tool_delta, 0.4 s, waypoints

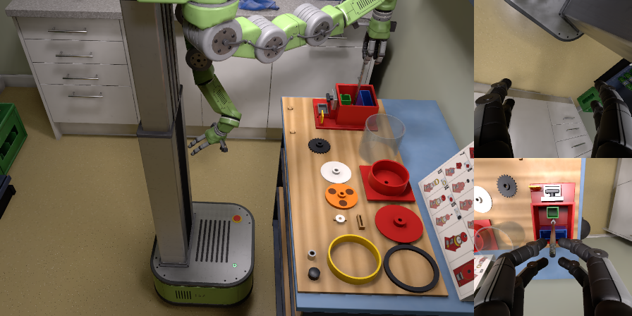R 472 820 1337, 0 100 -1, 5 1 100, 16, tips 18 -16 146, 18 16 146, -18 16 146, -18 -16 146. L -119 1349 1448, -43 87 26, -82 -25 -51, 126, tips 18 74 147, 18 -74 147, -18 -74 147, -18 74 147. Base. Camera 1939, 1 70 71, 100 -1 0

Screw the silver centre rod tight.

R507514499500500398494t500505500i500496500m500495500r500505500 L500500500500500500500
